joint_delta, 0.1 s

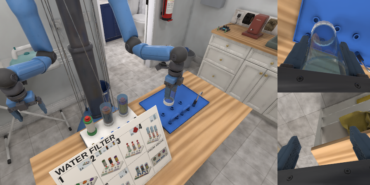R joints 25 -7 120 0 -113 -25, 351 -343 148, 0 0 -100, 0 100 0, 94. L joints 13 23 88 1 -109 9, 559 323 179, 2 -1 -100, -37 93 -2, 57. Torso joints 843. Base. Camera 973 -104 727, -63 35 -70, 47 88 2

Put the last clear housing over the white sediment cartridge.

R501500500500500500500 L451503521503482640495 B500500500
